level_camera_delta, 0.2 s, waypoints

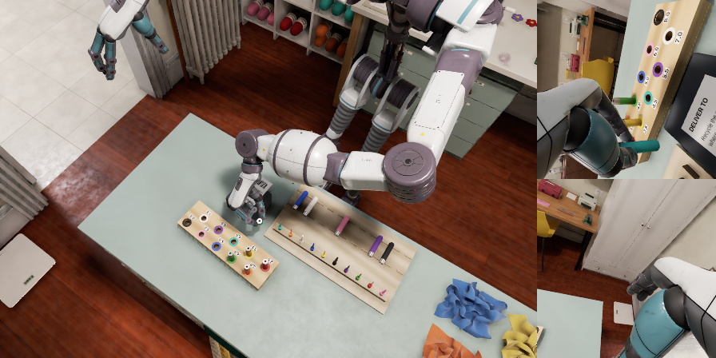R -312 656 691, 0 100 0, -83 1 -56, 119, tips 21 -13 152, 30 130 154, 6 130 155. L -22 1113 474, 49 76 -42, 76 -14 63, 2, tips 22 -43 153, 24 -74 155, 9 -56 79. Base. Camera 1242, 1 87 49, 100 -1 0

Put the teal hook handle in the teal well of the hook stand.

R500500500500500500500t500500500m500500500 L461506486477485496499t501491498i501509498m500500501 B500500500
